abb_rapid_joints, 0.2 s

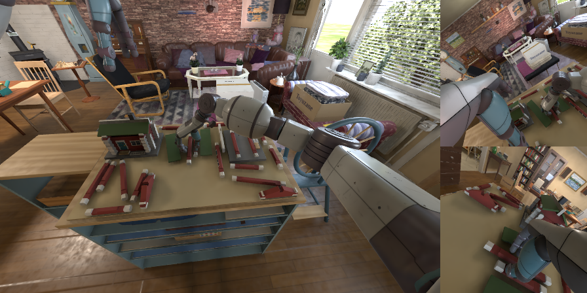R joints 96 22 -73 77 94 -66 -42, 778 82 904, 0 -1 -100, 0 100 -1, 30, tips 22 32 154, 30 83 155, 6 83 155. L joints 113 44 -45 113 68 -113 53, 670 192 1330, 0 0 -100, -100 0 0, 119, tips 21 14 152, 30 -130 154, 6 -130 154. Torso joints 452. Base. Head -6 42. Camera 213 -9 1415, 74 -8 -67, -11 -99 0
T_ROB_R: MoveAbsJ [96.0,22.0,-73.3,77.4,93.7,-65.8,-42.3], vmax, fine, tool0;
T_ROB_R: g_MoveTo 30.3;
T_ROB_R: Set_thumb [21.5,32.4,153.7];
T_ROB_R: Set_index [29.6,83.0,154.6];
T_ROB_R: Set_middle [6.0,83.2,154.7];
T_ROB_L: MoveAbsJ [112.9,43.6,-44.9,112.7,68.3,-113.2,53.3], vmax, fine, tool0;
T_ROB_L: g_MoveTo 119.0;
T_ROB_L: Set_thumb [21.5,13.6,151.9];
T_ROB_L: Set_index [29.9,-129.6,153.6];
T_ROB_L: Set_middle [5.8,-130.1,154.5];
Set_torso [451.6];
Set_base [0.0,0.0,0.0];
Set_head [-6.1,42.1];

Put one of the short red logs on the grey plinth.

T_ROB_R: MoveAbsJ [95.7,22.3,-73.3,78.2,93.6,-65.5,-41.9], vmax, fine, tool0;
T_ROB_R: g_MoveTo 30.6;
T_ROB_R: Set_thumb [21.7,32.4,153.8];
T_ROB_R: Set_index [29.6,83.0,154.3];
T_ROB_R: Set_middle [6.0,83.9,154.3];
Set_base [0.0,0.1,0.0];
